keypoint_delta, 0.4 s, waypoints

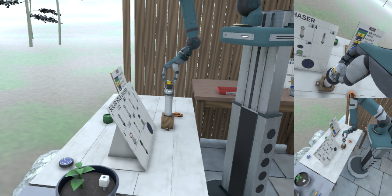R 128 291 1183, -5 96 -28, -87 10 48, 26, tips 15 26 123, 21 67 125, 5 67 125. Base. Camera 561, 0 31 95, 100 -1 0

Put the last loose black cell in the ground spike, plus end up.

R500518500486502507512499493t502516496i499488496m500494498
